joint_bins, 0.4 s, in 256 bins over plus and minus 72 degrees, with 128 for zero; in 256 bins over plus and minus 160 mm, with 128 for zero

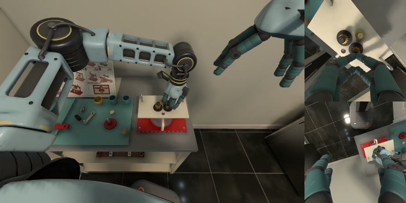R joints 152 28 -121 93 -38 94 142, 401 -119 420, 0 0 -100, 0 100 0, 112, tips 19 -66 131, 19 66 131, -19 66 131, -19 -66 131. L joints 106 21 -106 95 -77 80 44, 452 36 175, 1 1 -100, 89 -46 0, 0, tips 19 8 131, 19 -4 130, -19 -6 131, -19 6 131. Torso joints 731. Base. Camera 121 23 586, 60 19 -78, 30 -95 0

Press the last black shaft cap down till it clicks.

129 129 128 130 128 128 129 255 128 128 128 128 128 128 128 128 128 128 128 128 130 129 130 130 129 130 129 0 128 128 128 128 128 128 128 128 128 128 128 128 128 128 128 128
